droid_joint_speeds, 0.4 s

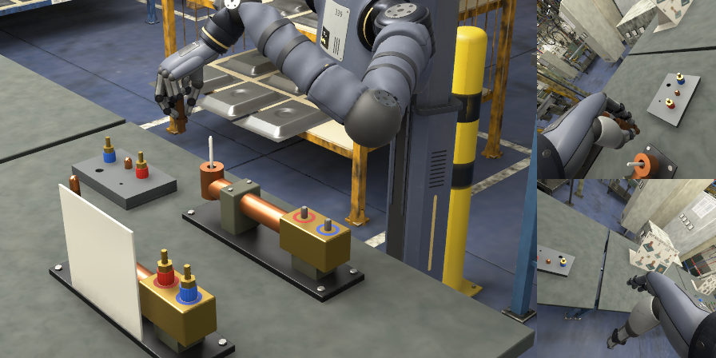R joints 113 55 -71 114 -94 100 -123, 474 -224 334, 0 0 -100, 100 0 0, 96, tips 15 -12 123, 21 106 124, 4 106 125, -13 107 122, -28 104 102. L joints 75 56 -52 120 64 -91 47, 519 222 205, 5 -1 -100, -99 14 -5, 6, tips 16 -35 125, 23 -55 125, 6 -59 126, -10 -42 56, -22 -42 51. Torso joints 652. Camera 862 1681 822, -29 -84 -46, -94 34 -1

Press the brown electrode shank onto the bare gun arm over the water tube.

[0.00, 0.00, 0.00, 0.00, 0.00, 0.00, 0.00, 0.00, 0.000, 0.000, 0.000, 0.000, 0.000, 0.000, 0.000, 0.000, 0.000, 0.000, 0.000, 0.000, 0.000, 0.000, 0.000, 0.01, 0.41, 0.10, 0.20, 0.25, 0.04, -0.01, 1.00, 0.000, 0.000, 0.000, 0.000, 0.000, 0.000, 0.000, 0.000, 0.000, 0.000, 0.000, 0.000, 0.000, 0.000, 0.000, 0.001]
